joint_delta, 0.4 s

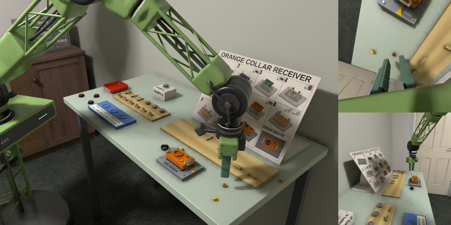R joints 3 50 81 0 49 -12, 992 -47 867, -1 0 -100, -15 99 0, 24. Torso joints 589. Camera 1069 -729 1410, -30 84 -46, 94 33 -1

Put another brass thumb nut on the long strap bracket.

R500513504498479453500
